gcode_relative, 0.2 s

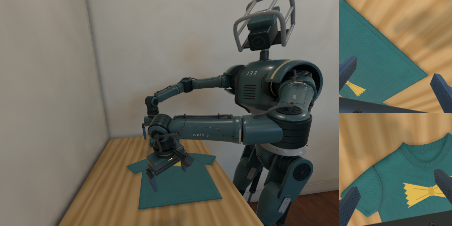R 568 -179 139, -1 -1 -100, -100 -2 1, 110. L 525 288 162, -8 -31 -95, 88 43 -21, 110. Base. Camera 551 817 510, -7 -97 -23, -99 9 -7

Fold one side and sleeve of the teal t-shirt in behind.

T2 G91 G1 X16.8 Y-25.8 Z-11.9 A5.1 B-2.1 C-8.9 S110.0
